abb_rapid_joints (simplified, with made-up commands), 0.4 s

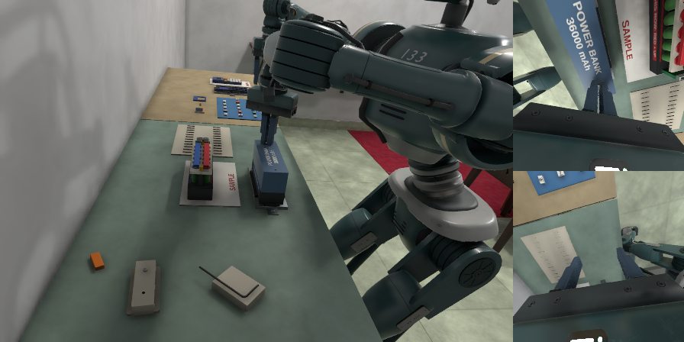R joints 72 92 -53 127 -78 105 -52, 300 -380 181, -1 0 -100, -100 1 1, 64. L joints 99 -3 -96 95 -81 82 -22, 333 -107 101, -1 0 -100, 87 -50 -1, 5. Torso joints 324. Base. Camera 488 665 417, -16 -87 -46, -99 12 11
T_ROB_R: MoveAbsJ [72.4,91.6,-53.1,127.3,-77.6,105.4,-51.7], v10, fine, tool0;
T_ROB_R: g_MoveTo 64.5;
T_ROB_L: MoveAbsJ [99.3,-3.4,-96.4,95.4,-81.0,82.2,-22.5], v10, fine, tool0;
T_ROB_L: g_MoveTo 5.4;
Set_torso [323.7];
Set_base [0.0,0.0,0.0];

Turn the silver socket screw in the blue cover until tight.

T_ROB_L: MoveAbsJ [98.8,-3.3,-96.1,95.2,-81.3,82.6,-30.8], v10, fine, tool0;
T_ROB_L: g_MoveTo 0.0;
